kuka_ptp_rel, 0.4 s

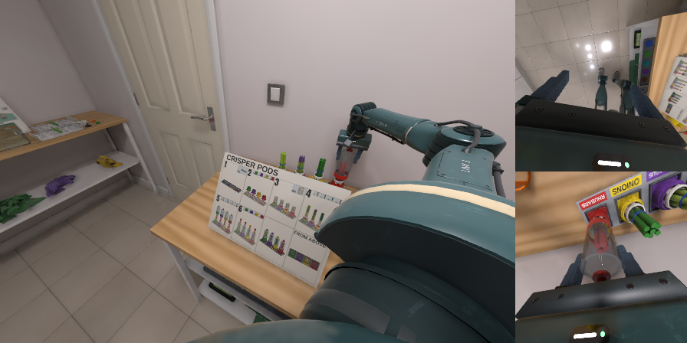R joints 56 92 -61 60 -94 78 -143, 318 -754 187, 7 -19 -98, 93 38 -1, 58. L joints 129 42 -111 89 118 -97 43, 473 236 385, 0 0 -100, 0 -100 0, 110. Torso joints 426. Base. Head -41 36. Camera 96 -58 569, 61 -53 -59, -66 -75 0

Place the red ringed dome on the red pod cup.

R: PTP_REL {A1 -0.96, A2 -0.19, A3 -0.95, A4 -0.20, A5 0.87, A6 -1.69, A7 0.10}
R: GRIP(53.2)
